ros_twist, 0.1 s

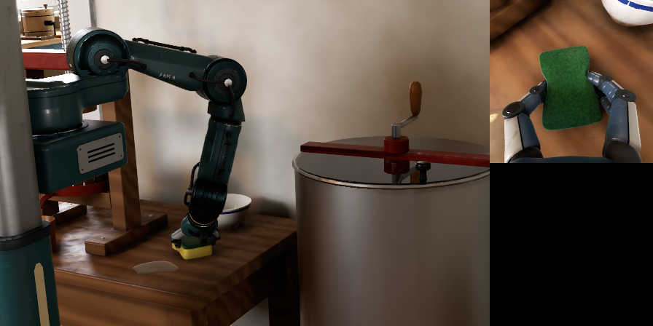R 467 -4 24, 50 55 -67, 74 -67 0, 45, tips 0 -33 122, 10 25 123, -10 27 123. Camera -934 -996 626, 83 50 -24, 51 -86 -5

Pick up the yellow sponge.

twist: {linear: {x: 0.000, y: 0.000, z: 0.000}, angular: {x: 0.00, y: 0.00, z: 0.00}}
gripper: {position: 0.027}
thumb: {thumb_x: 0.000, thumb_y: 0.000, thumb_z: 0.000}
index: {index_x: 0.000, index_y: 0.000, index_z: 0.000}
middle: {middle_x: 0.000, middle_y: 0.000, middle_z: 0.000}
